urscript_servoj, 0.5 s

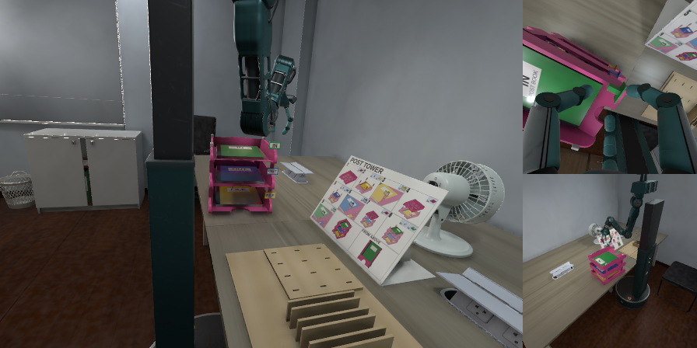R joints -51 6 135 21 -105 159, 254 273 1091, 0 -1 -100, -11 -99 1, 59, tips 0 -38 153, 32 19 153, -33 19 152. Torso joints 844. Base. Camera -80 -756 1211, 26 93 -27, 97 -25 7
servoj([-0.8909, 0.1024, 2.3516, 0.3614, -1.8270, 2.7740])
rq_move(154)
set_thumb([0.000, -0.038, 0.153])
set_index([0.032, 0.019, 0.153])
set_middle([-0.033, 0.019, 0.152])
set_torso([0.844])
set_base([0.000, 0.000, 0.0000])

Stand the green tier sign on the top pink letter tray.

servoj([-0.8853, 0.1413, 2.3452, 0.3680, -1.8633, 2.7838])
rq_move(141)
set_thumb([0.000, -0.043, 0.153])
set_index([0.037, 0.021, 0.153])
set_middle([-0.038, 0.022, 0.152])
set_base([0.000, 0.000, -0.0003])
